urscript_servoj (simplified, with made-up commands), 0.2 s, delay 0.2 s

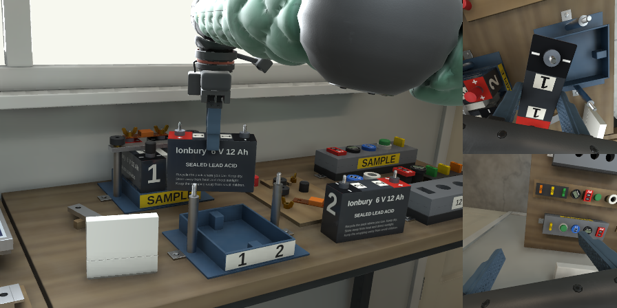R joints 120 59 -99 115 -70 99 -124, 659 -300 346, 0 0 -100, 0 100 0, 110. L joints 104 54 -103 96 98 -87 83, 820 364 161, -1 -1 -100, -68 73 0, 50. Torso joints 573. Base. Camera 250 1044 400, 59 -76 -29, -78 -63 6
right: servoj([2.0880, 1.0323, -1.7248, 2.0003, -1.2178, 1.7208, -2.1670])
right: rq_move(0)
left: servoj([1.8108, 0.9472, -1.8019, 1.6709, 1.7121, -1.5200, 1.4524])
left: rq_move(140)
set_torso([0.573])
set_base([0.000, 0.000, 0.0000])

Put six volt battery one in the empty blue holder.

right: servoj([2.0870, 1.0307, -1.7253, 1.9971, -1.2178, 1.7212, -2.1688])
left: servoj([1.8282, 1.0585, -1.7791, 1.7698, 1.7091, -1.5867, 0.6881])
left: rq_move(163)
set_torso([0.572])
set_base([0.000, 0.000, -0.0001])
